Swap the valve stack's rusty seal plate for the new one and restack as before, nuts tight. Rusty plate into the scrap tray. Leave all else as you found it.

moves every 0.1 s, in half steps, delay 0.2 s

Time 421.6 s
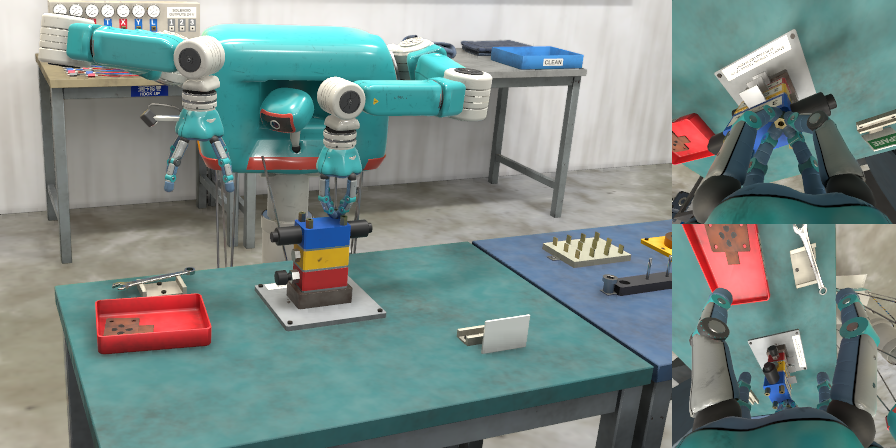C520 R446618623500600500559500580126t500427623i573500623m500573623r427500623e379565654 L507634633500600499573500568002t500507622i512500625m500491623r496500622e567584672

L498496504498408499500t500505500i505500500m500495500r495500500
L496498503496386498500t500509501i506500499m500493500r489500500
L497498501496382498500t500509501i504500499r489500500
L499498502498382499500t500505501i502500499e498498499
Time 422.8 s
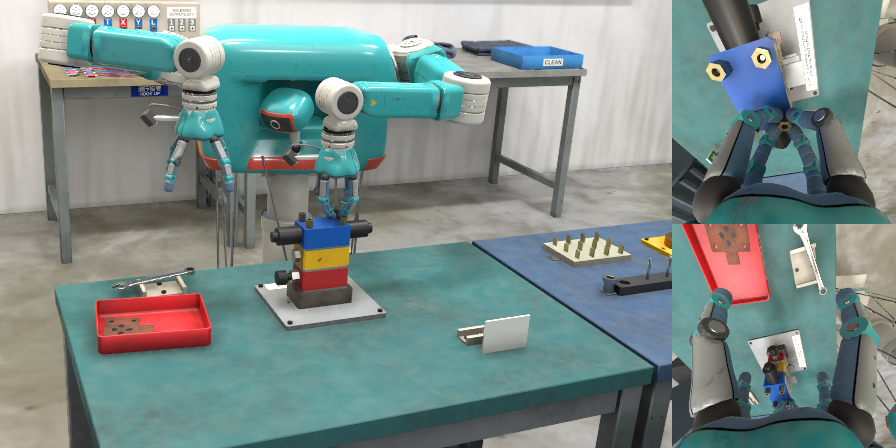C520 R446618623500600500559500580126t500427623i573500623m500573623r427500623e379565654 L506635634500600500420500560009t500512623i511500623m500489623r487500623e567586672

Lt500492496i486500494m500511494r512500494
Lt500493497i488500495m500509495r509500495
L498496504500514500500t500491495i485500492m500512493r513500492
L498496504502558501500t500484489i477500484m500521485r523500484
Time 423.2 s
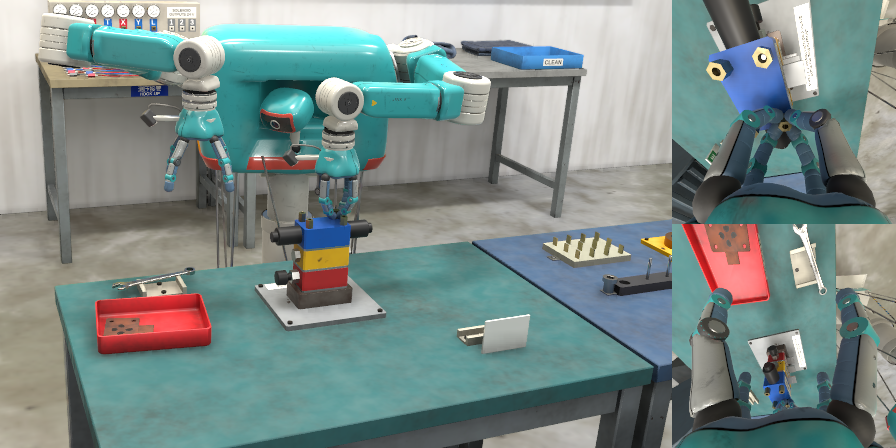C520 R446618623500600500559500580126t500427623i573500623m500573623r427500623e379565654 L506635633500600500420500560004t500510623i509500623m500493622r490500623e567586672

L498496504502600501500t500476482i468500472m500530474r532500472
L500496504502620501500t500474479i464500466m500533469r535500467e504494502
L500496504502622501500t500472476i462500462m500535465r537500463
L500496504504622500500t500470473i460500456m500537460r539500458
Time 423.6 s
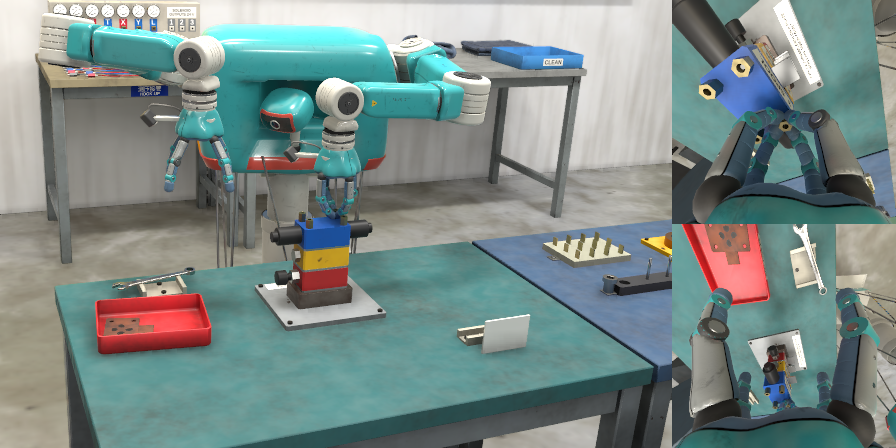C520 R446618623500600500559500580126t500427623i573500623m500573623r427500623e379565654 L506635633500600500459500591002t500509622i508500622m500493621r491500622e567586672

L502496505504622500500t500469472
L502496505503622499500
L504496506502622501500m500536461e503492499
L504496506502622501500
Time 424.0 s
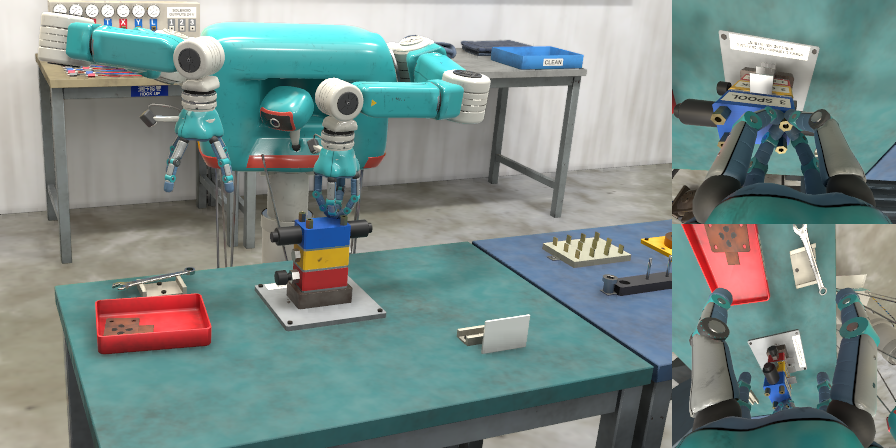C520 R446618623500600500559500580126t500427623i573500623m500573623r427500623e379565654 L505635633500600500546500589003t500510623i509500622m500494621r491500622e567585672

L505496504503608499500m500537459
L505496504503564499500
hold
hold
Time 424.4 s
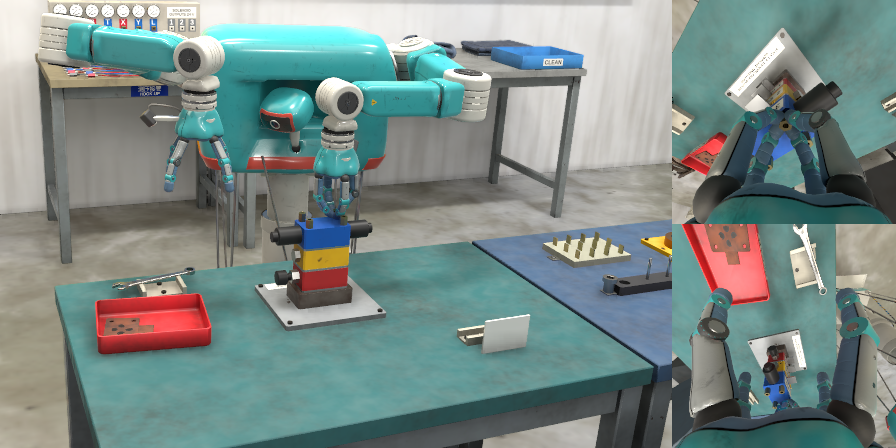C520 R446618623500600500559500580126t500427623i573500623m500573623r427500623e379565654 L505635634499600499596501529003t500510622i508500623m500494621r491500622e567585672

L505496503501540498500
L505496503501578498500
L506496501503594499500
L506496496503590499500
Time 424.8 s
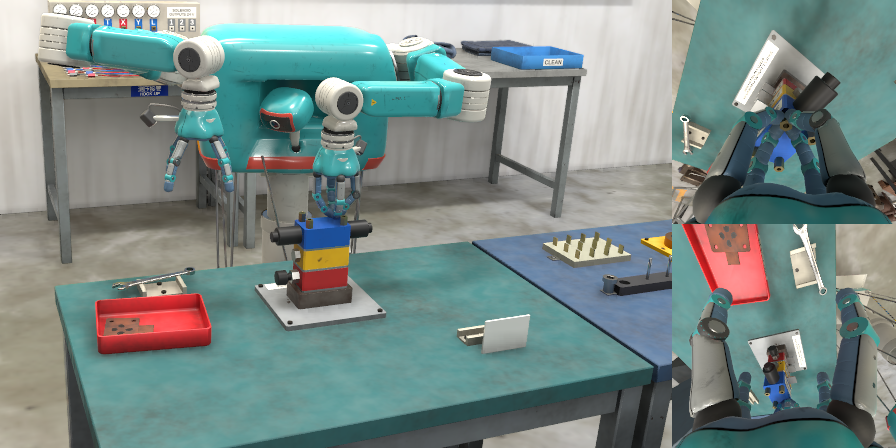C520 R446618623500600500559500580126t500427623i573500623m500573623r427500623e379565654 L505635634499600500600501508004t500511623i508500622m500493621r490500622e567585672

L504496495501558498500t500471474i464500458m500538457r540500456
hold
hold
hold
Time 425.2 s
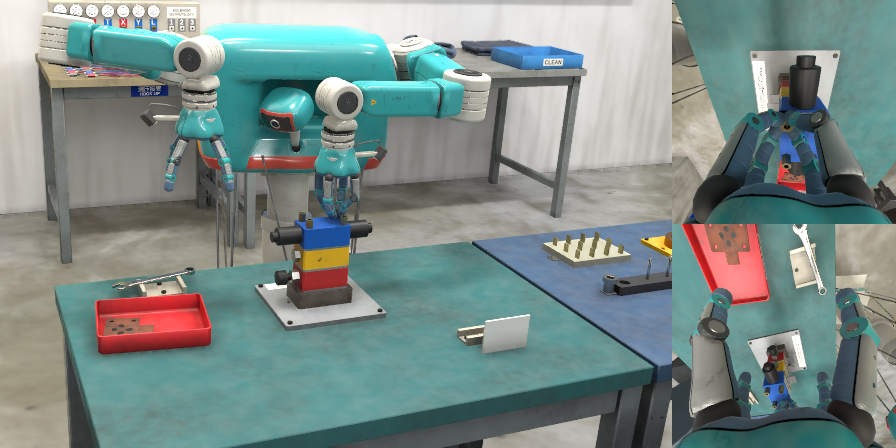C520 R446618623500600500559500580126t500427623i573500623m500573623r427500623e379565654 L506635635500600500591500458002t500508622i505500621m500493622r489500623e567585672

Lt500471475i464500459m500537458r540500457
L502494496t500479483i472500473m500530472r533500470
Lt500496496i493500493m500508492r512500491
L502488496t500510501i512500501m500490500r494500499
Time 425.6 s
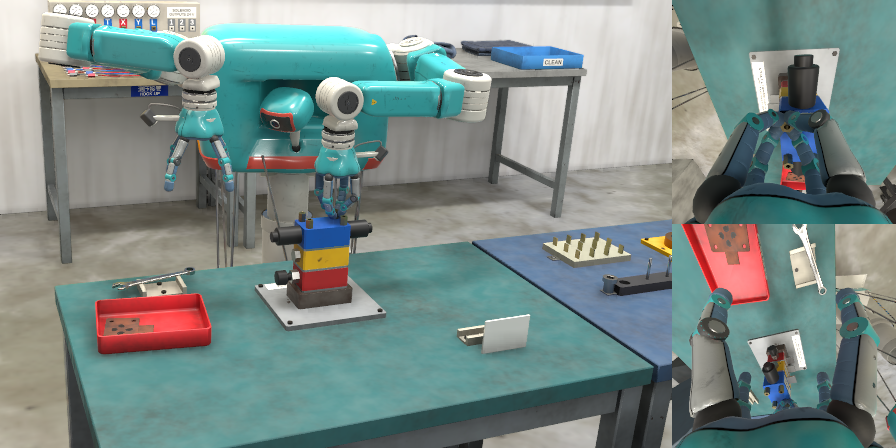C520 R446618624500600500559500580126t500427623i573500623m500573623r427500623e379565654 L506635635500600500591500458002t500508622i505500621m500493622r489500623e567585672

L502472496498500499500t500513502i516500502m500486501r491500500e502480501
L504454500t500510503i515500504m500488503r493500501e504468500
Re500502500 L523454517500506500500t500512501i516500502m500484502r487500501
L545462537500514500500t500515501i518500501m500483501r483500501e553482514
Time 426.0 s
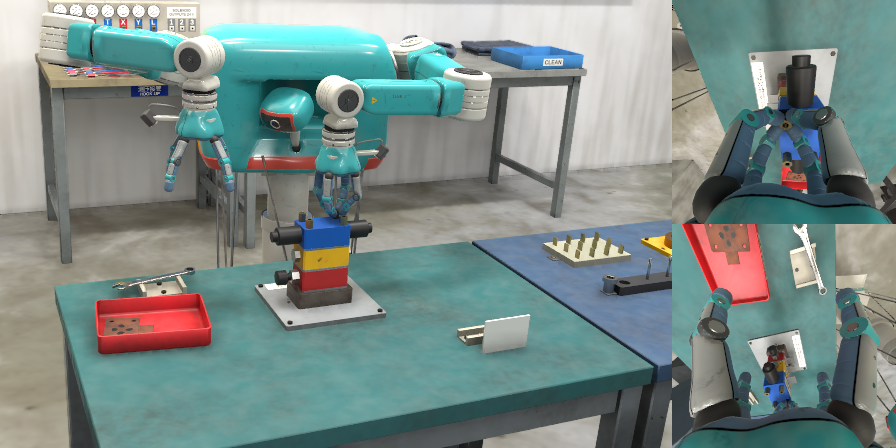C520 R446618623500600500559500580126t500427623i573500623m500573623r427500623e380566654 L506631634500600500590500457019t500517622i515500622m500485622r484500622e568581672

L566464551500518500500t500521500i522500500m500478500r477500500e577490523
L582478565502520501500t500525500i526500500m500475500r474500500
L587474568502522501500t500527500i528500500m500472500r472500500
L587478570502524501500t500528500i529500500m500471500r471500500
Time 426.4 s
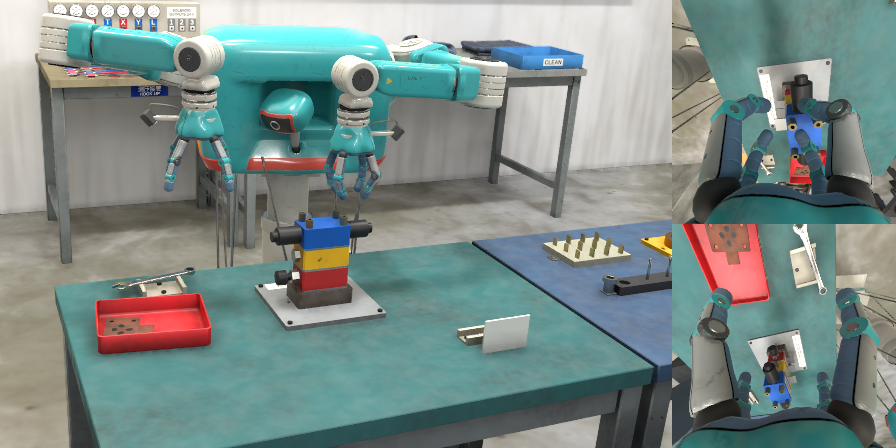C520 R446618623500600500559500580126t500427623i573500623m500573623r427500623e379565654 L517624642500600500585500448057t500536624i535500623m500465624r466500623e583578677

L583478568502522501500t500524499i526500499m500474499r474500499
L578478564503522499500t500515499i517500499
L563482550503522499500t500508499r491500499
L544486534502520501500
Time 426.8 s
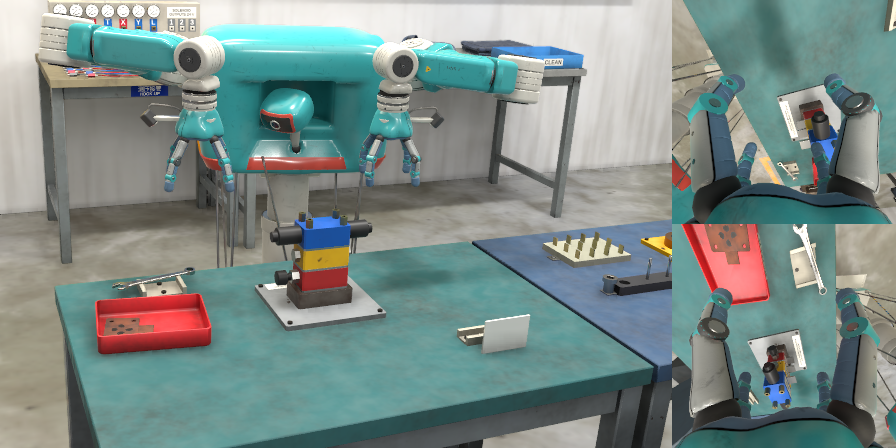C520 R446618623500600500559500580126t500427623i573500623m500573623r427500623e379566654 L535620657500600500576500435122t500568624i568500624m500433624r433500624e601577689

L520492518500514500500t500501500m500499500
L506496507
hold
hold
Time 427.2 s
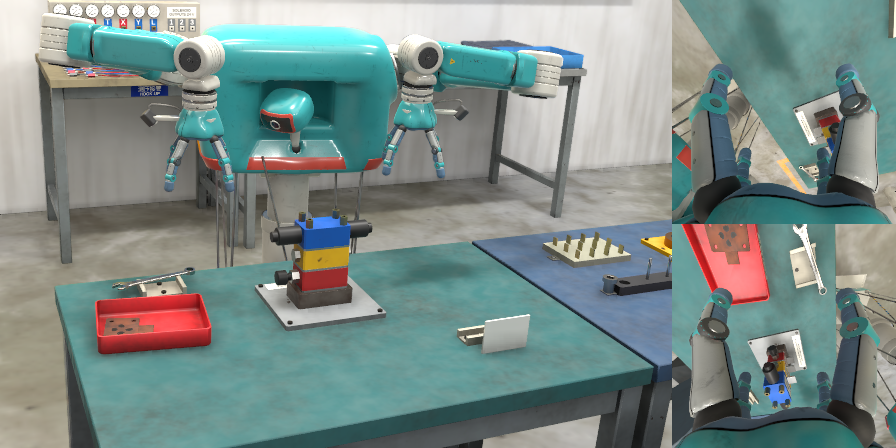C520 R446618623500600500559500580126t500427623i573500623m500573623r427500623e379565654 L543618663500600500567500426126t500573623i573500623m500427623r427500623e607576695

hold
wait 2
L497496501
hold
hold
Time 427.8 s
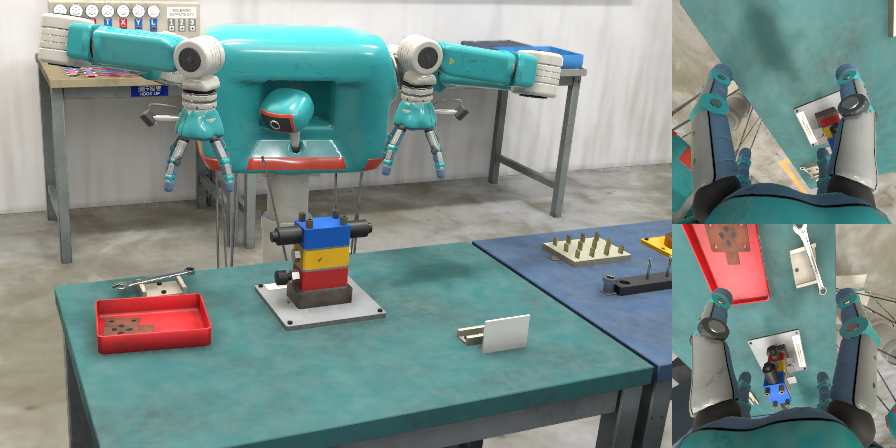C520 R446618623500600500559500580126t500427623i573500623m500573623r427500623e379565654 L543618663500600500567500426126t500573623i573500623m500427623r427500623e607576694

hold
hold
hold
hold
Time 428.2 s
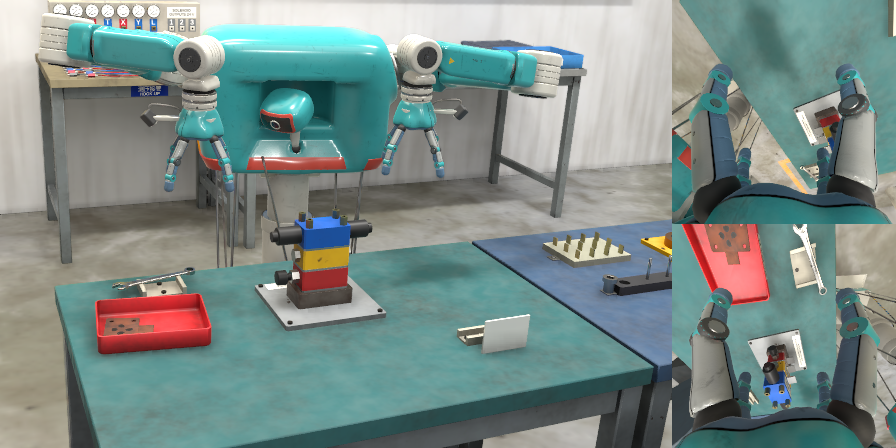C520 R446618623500600500559500580126t500427623i573500623m500573623r427500623e379565654 L543617663500600500567500426126t500573623i573500623m500427623r427500623e606576694

hold
hold
hold
hold
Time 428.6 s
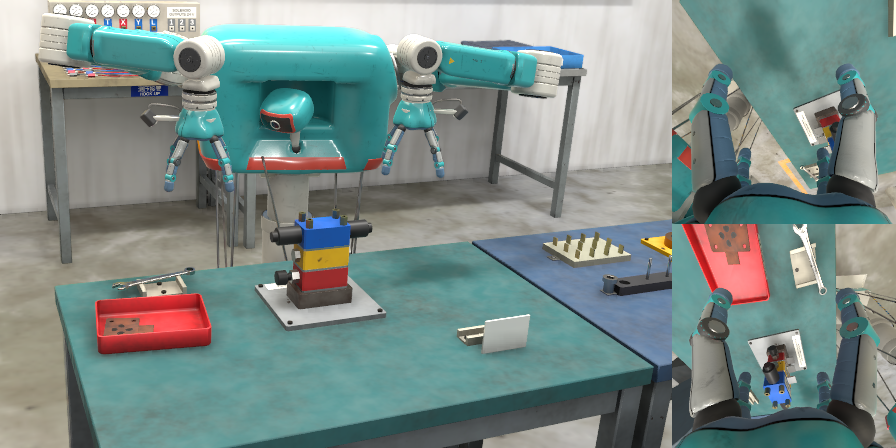C520 R446618623500600500559500580126t500427623i573500623m500573623r427500623e379565654 L543617663500600500567500426126t500573623i573500623m500427623r427500623e606576694

done
